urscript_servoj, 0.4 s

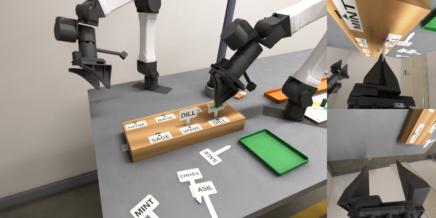R joints -19 -7 113 55 68 2, 338 -327 975, 40 25 -88, 22 91 36, 75. L joints 54 -22 135 24 99 10, 253 67 949, 52 -45 -73, 65 76 0, 0. Camera 801 178 1273, -74 -42 -53, -47 88 -4
servoj([-0.3294, -0.1263, 1.9713, 0.9673, 1.1925, 0.0375]) # right
rq_move(0) # right
servoj([0.9454, -0.3834, 2.3630, 0.4216, 1.7313, 0.1682]) # left
rq_move(253) # left

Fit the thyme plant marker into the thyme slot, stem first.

servoj([0.9444, -0.4064, 2.2423, 0.5585, 1.7284, 0.1676]) # left
rq_move(255) # left
